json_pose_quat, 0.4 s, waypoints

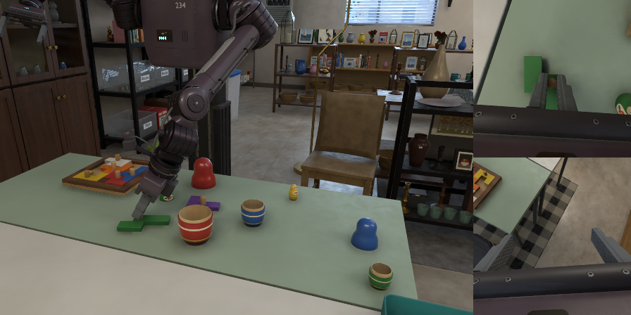R 302 -511 391, 64 22 -73, 54 -81 23, 110. L 637 183 30, 13 -48 -87, -96 -27 0, 13. Base. Camera 1236 663 446, -87 -34 -36, -37 93 0
{"right": {"position": [0.302, -0.511, 0.391], "rotation": [0.001, 0.879, 0.306, 0.366], "gripper": 0.110}, "left": {"position": [0.637, 0.183, 0.030], "rotation": [0.155, 0.769, -0.586, 0.205], "gripper": 0.013}, "base": [0.000, 0.000, 0.000]}

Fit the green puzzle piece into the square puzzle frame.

{"right": {"rotation": [0.002, 0.879, 0.306, 0.366]}, "left": {"position": [0.637, 0.183, 0.073], "gripper": 0.000}}
